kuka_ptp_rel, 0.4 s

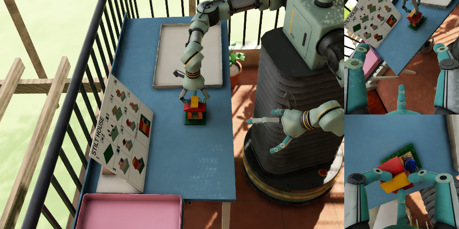R joints 85 9 -91 75 -128 105 20, 548 -1 103, 0 0 -100, -98 -22 0, 39, tips 0 -31 133, 21 12 131, -24 14 133. L joints -10 67 43 129 -108 95 -131, 387 367 278, 57 -51 -64, -68 -73 -2, 142, tips 0 82 147, 71 -41 147, -71 -41 147. Torso joints 302. Base. Camera 805 1111 1332, -9 -65 -76, -97 23 -9

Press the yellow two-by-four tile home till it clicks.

R: PTP_REL {A1 0.62, A2 0.01, A3 0.06, A4 0.09, A5 0.35, A6 0.44, A7 -0.16}
R: GRIP(43.8)
R: SET_thumb({thumb_x 0.0, thumb_y 0.7, thumb_z 0.0})
R: SET_index({index_x 1.9, index_y 1.6, index_z 1.0})
